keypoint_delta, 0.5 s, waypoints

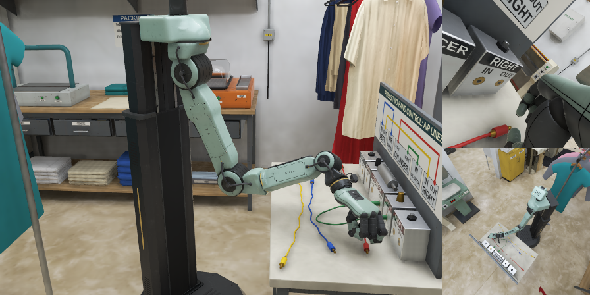R 409 674 1030, 3 96 -29, 47 -27 -84, 13, tips 23 34 129, 23 79 130, 8 52 90, -14 49 80. Base. Camera 707, -1 34 94, 100 2 0

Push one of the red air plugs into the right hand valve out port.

R519514539449465423482467443t499499499i500500500m500500499r500500500 B500500500
